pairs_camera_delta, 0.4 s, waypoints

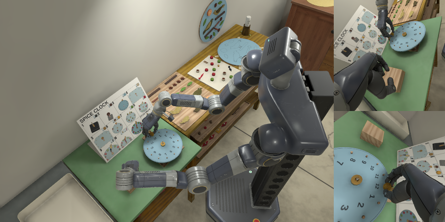R -85 127 1483, 7 63 78, -85 44 -28, 17, tips 15 32 124, 23 63 125, 6 64 125, -10 43 56, -22 42 51. L -141 307 1234, 7 63 77, 6 77 -63, 9, tips 17 -30 106, 18 -64 108, 7 -44 74, -10 -40 66, -21 -39 60. Base. Camera 1296, -7 -63 -77

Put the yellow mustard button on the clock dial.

R: position x=+1 y=+6 z=+9 rotation rx=-0.6 ry=+0.1 rz=+0.1 grip=-15 thumb thumb_x=+1 thumb_y=+10 thumb_z=-3 index index_x=-1 index_y=-5 index_z=-1 middle middle_x=+0 middle_y=-5 middle_z=-2 ring ring_x=+0 ring_y=-1 ring_z=+0 little little_x=+0 little_y=+0 little_z=+0 | L: position x=+0 y=+0 z=+0 rotation rx=-0.1 ry=+0.0 rz=+0.0 grip=+1 thumb thumb_x=+0 thumb_y=+0 thumb_z=+0 index index_x=+0 index_y=+0 index_z=+0 middle middle_x=+0 middle_y=+0 middle_z=+0 ring ring_x=+0 ring_y=+0 ring_z=+0 little little_x=+0 little_y=+0 little_z=+0 | base forward=+0 left=+0 turn_left=+0.0
